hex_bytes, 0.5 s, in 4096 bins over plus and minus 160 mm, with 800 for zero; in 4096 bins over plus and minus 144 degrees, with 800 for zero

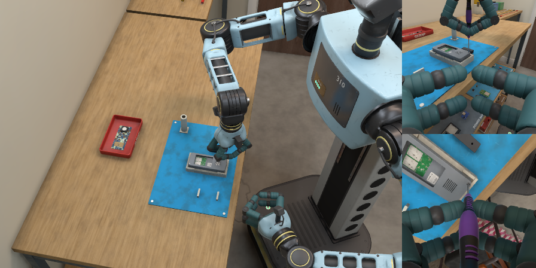R 84 1059 755, 2 100 -1, 89 -1 45, 3, tips 18 -10 107, 19 9 107, -19 5 109, -19 -4 109. L 148 1059 615, -42 12 90, 91 0 42, 3, tips 19 10 109, 19 -10 109, -19 -10 109, -19 10 109. Base. Camera 1135, 0 79 62, 100 0 0

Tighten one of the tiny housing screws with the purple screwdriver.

7FC8077FB800800800FFF800800800800800800800800800800800800800800800800800800F88800800800800800800800800800800800800800800800
